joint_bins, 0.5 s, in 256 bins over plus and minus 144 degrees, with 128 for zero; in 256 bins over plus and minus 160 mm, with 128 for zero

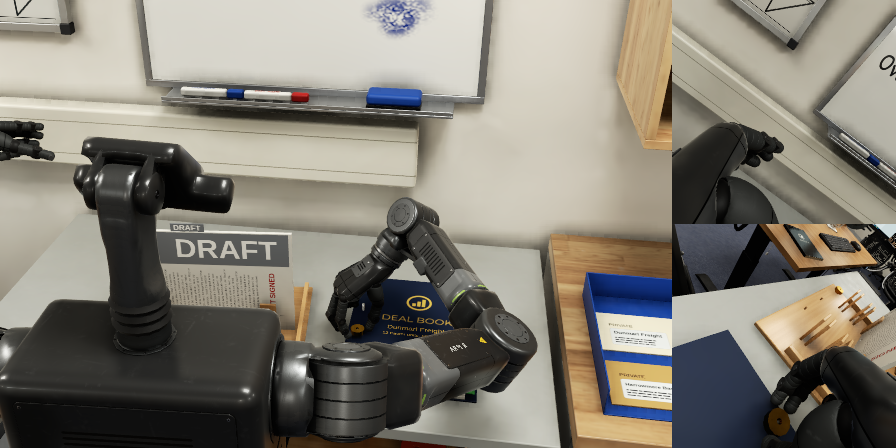R joints 63 41 -52 79 102 -96 -77, 472 -209 931, -1 0 -100, -37 93 0, 27, tips 15 26 124, 24 68 125, 6 68 125, -10 40 66, -22 39 59. L joints 45 46 11 108 65 -77 74, 529 341 1251, 50 -81 -30, -85 -52 -1, 96, tips 15 12 123, 21 -106 124, 4 -106 125, -13 -107 122, -28 -104 102. Torso joints 303. Base. Camera -687 -277 1823, 86 8 -50, 9 -100 -1

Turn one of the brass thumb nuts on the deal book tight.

126 130 129 131 127 132 135 47 128 131 128 128 124 128 128 124 128 128 128 128 128 128 128 128 128 128 128 128 128 128 255 128 128 128 128 128 128 128 128 128 128 128 128 128 128 128 128 128 128 128
